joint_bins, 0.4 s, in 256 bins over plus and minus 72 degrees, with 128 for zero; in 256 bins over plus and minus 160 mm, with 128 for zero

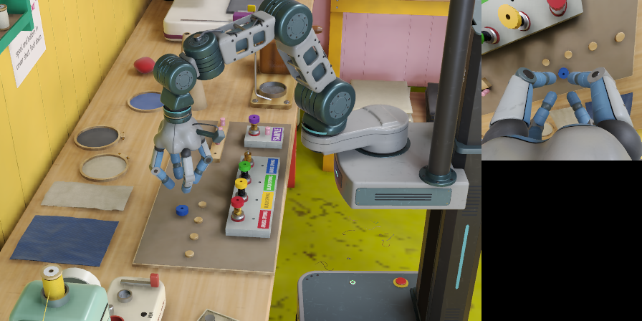R joints -22 -15 21 85 0 74 15, 544 310 103, 0 -1 -100, 93 36 -1, 35, tips 0 -27 158, 27 0 158, 0 27 158, -27 0 157. Torso joints 530. Base. Camera 366 1797 1096, 3 -84 -54, -100 -2 -1

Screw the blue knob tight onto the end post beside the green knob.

129 127 129 127 127 127 121 56 128 128 128 128 128 128 128 128 128 128 128 128 128 128 128 128
